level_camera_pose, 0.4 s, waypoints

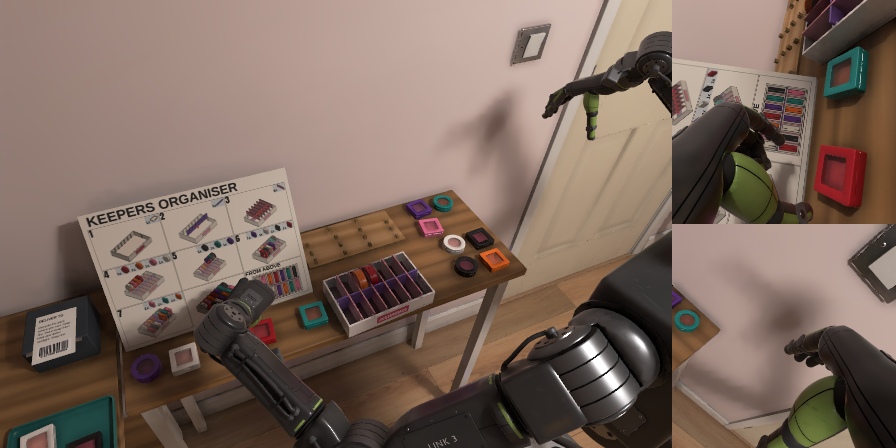R 539 543 909, 0 100 0, -54 0 84, 96, tips 15 -12 123, 21 106 124, 4 106 125, -13 107 122, -28 104 102. L -177 774 546, -27 90 34, -52 16 -84, 43, tips 15 -7 124, 15 -87 126, 6 -43 74, -10 -40 66, -22 -39 60. Base. Camera 1621, 0 69 73, 100 1 0
R635636477500600500446500584096t500500500i500500500m500500500r500500500l500500500 L456694386473590534448516416043t500500500i500500500m500500500r500500500l500500500 B500500500

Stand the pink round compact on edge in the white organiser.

L437696377455571554423500436044
